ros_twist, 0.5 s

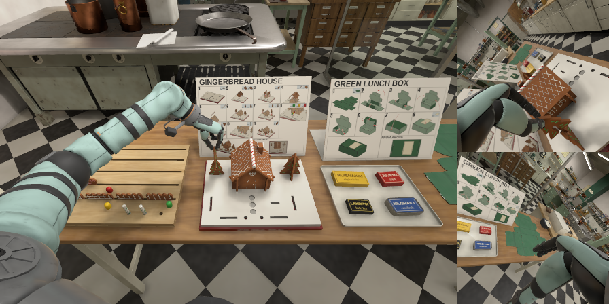R 395 -385 1277, -1 0 -100, 91 -42 -1, 81, tips 13 -10 103, 18 89 104, 3 90 105. L 523 258 1014, 3 -5 -100, -40 92 -6, 0, tips 13 -31 104, 14 -45 105, 5 -37 55. Base. Camera 86 30 1487, 65 27 -71, 37 -93 -1

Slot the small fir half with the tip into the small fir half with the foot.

right_twist: {linear: {x: 0.000, y: 0.000, z: 0.000}, angular: {x: 0.00, y: 0.00, z: 0.00}}
right_gripper: {position: 0.081}
right_thumb: {thumb_x: 0.000, thumb_y: 0.000, thumb_z: 0.000}
right_index: {index_x: 0.000, index_y: 0.000, index_z: 0.000}
right_middle: {middle_x: 0.000, middle_y: 0.000, middle_z: 0.000}
left_twist: {linear: {x: 0.000, y: 0.001, z: -0.025}, angular: {x: 0.00, y: 0.00, z: 0.00}}
left_gripper: {position: 0.000}
left_thumb: {thumb_x: 0.000, thumb_y: 0.000, thumb_z: 0.000}
left_index: {index_x: 0.000, index_y: 0.000, index_z: 0.000}
left_middle: {middle_x: 0.000, middle_y: 0.000, middle_z: 0.000}
cmd_vel: {linear: {x: 0.000, y: 0.000}, angular: {z: 0.000}}
